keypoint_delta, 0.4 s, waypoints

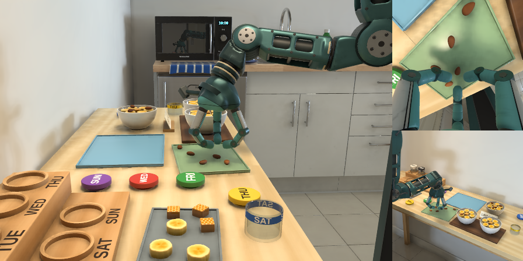R 51 256 796, 0 100 1, 87 -1 49, 24, tips 0 -21 136, 18 10 137, -18 10 136. Base. Camera 1109, 0 26 96, 100 0 0

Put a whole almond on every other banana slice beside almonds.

R500523502496499496504500500t500501500i498500500m501500500 B500500500
